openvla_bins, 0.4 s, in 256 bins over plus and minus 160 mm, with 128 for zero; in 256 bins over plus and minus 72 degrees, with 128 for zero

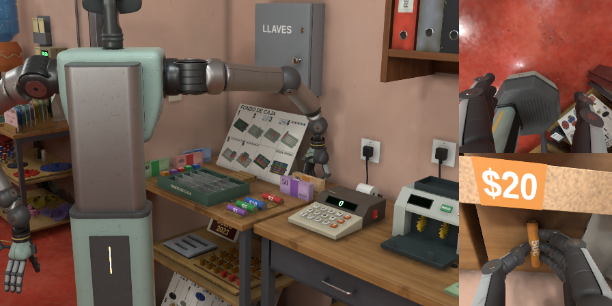R 352 115 2223, 4 95 31, -77 -17 61, 10, tips 0 -15 144, 23 12 146, 0 12 146, -23 11 146. L -723 443 1965, 0 96 26, 23 -26 94, 126, tips 0 76 145, 23 -74 147, 0 -74 147, -23 -74 147. Base. Camera 1518, 0 -96 -26

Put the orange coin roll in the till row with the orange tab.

128 120 125 128 127 128 0 128 128 128 128 128 128 128 127 128 128 128 128 128 128 128 128 128 128 255 128 128 128 128 128 128 128 128 128 128 128 128 128 128 128
